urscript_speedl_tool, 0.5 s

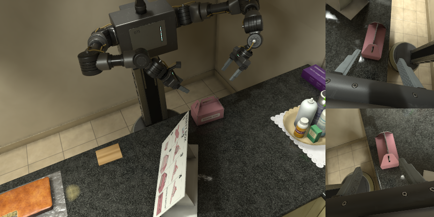R 8 957 1068, 62 76 20, 31 0 -95, 80. L 244 959 1135, -61 77 -20, -31 0 95, 80. Camera 1217, -7 72 69, 99 10 0

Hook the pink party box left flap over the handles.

speedl(in_tool([-0.001, 0.000, 0.000, 0.00, 0.00, 0.00]), a=5) # right
rq_move(70) # right
speedl(in_tool([0.000, 0.000, -0.001, 0.00, 0.00, 0.00]), a=5) # left
rq_move(70) # left
